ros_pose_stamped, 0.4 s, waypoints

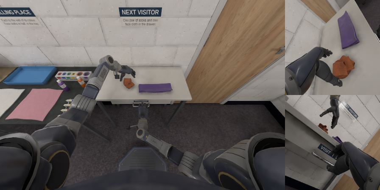R 481 13 730, 71 0 -71, 71 0 71, 35, tips 15 22 124, 21 72 125, 4 72 126, -12 72 121, -27 75 109. L 679 124 879, 16 6 -99, -40 92 0, 96, tips 15 12 123, 21 -105 125, 4 -106 126, -13 -107 122, -28 -103 103. Base. Head 0 55. Camera 106 1 1459, 57 0 -82, 0 -100 0
right_pose: {position: {x: 0.4808, y: 0.0127, z: 0.7297}, orientation: {x: 0.653, y: 0.654, z: 0.268, w: 0.271}}
right_gripper: {position: 0.0351}
right_thumb: {thumb_x: 0.0145, thumb_y: 0.0217, thumb_z: 0.1245}
right_index: {index_x: 0.0211, index_y: 0.0721, index_z: 0.1255}
right_middle: {middle_x: 0.0039, middle_y: 0.0716, middle_z: 0.1257}
right_ring: {ring_x: -0.0123, ring_y: 0.0725, ring_z: 0.1214}
right_little: {little_x: -0.0273, little_y: 0.0746, little_z: 0.1090}
left_pose: {position: {x: 0.6791, y: 0.1242, z: 0.8790}, orientation: {x: -0.202, y: 0.976, z: 0.015, w: 0.084}}
left_gripper: {position: 0.0960}
left_thumb: {thumb_x: 0.0149, thumb_y: 0.0122, thumb_z: 0.1228}
left_index: {index_x: 0.0211, index_y: -0.1047, index_z: 0.1246}
left_middle: {middle_x: 0.0038, middle_y: -0.1064, middle_z: 0.1255}
left_ring: {ring_x: -0.0127, ring_y: -0.1070, ring_z: 0.1216}
left_little: {little_x: -0.0276, little_y: -0.1030, little_z: 0.1030}
base: {forward: 0.0000, left: 0.0000, turn_left: 0.000}
head: {pan: 0.001, tilt: 0.961}

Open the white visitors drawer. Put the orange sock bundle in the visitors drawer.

right_pose: {position: {x: 0.5016, y: 0.0131, z: 0.7088}, orientation: {x: 0.653, y: 0.654, z: 0.268, w: 0.271}}
right_gripper: {position: 0.0353}
right_thumb: {thumb_x: 0.0146, thumb_y: 0.0215, thumb_z: 0.1245}
right_ring: {ring_x: -0.0123, ring_y: 0.0728, ring_z: 0.1213}
right_little: {little_x: -0.0272, little_y: 0.0747, little_z: 0.1090}
left_pose: {position: {x: 0.6784, y: 0.1248, z: 0.8400}, orientation: {x: -0.202, y: 0.976, z: 0.015, w: 0.084}}
left_thumb: {thumb_x: 0.0149, thumb_y: 0.0123, thumb_z: 0.1227}
left_index: {index_x: 0.0211, index_y: -0.1057, index_z: 0.1245}
left_middle: {middle_x: 0.0038, middle_y: -0.1065, middle_z: 0.1255}
left_ring: {ring_x: -0.0127, ring_y: -0.1067, ring_z: 0.1211}
left_little: {little_x: -0.0286, little_y: -0.1044, little_z: 0.1018}
base: {forward: 0.0000, left: -0.0001, turn_left: 0.000}
